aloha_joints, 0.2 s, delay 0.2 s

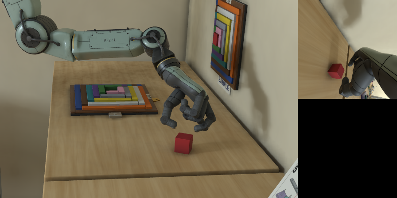R joints -28 16 81 -38 -63 3, 673 167 54, 21 -54 -81, 94 34 1, 27, tips 22 24 129, 23 88 130, 8 53 84, -13 50 74. Torso joints 718. Base. Camera 1295 -821 542, -57 75 -33, 79 61 5
[-0.496, 0.287, 1.410, -0.662, -1.106, 0.058, 0.24, 0.022, 0.024, 0.129, 0.023, 0.088, 0.130, 0.008, 0.053, 0.084, -0.013, 0.050, 0.074, 0.718, 0.000, 0.000, 0.000]

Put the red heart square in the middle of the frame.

[-0.319, 0.282, 1.502, -0.168, -1.119, -0.090, 0.23, 0.022, 0.025, 0.129, 0.023, 0.088, 0.130, 0.008, 0.052, 0.088, -0.013, 0.048, 0.079, 0.718, 0.000, 0.000, 0.000]
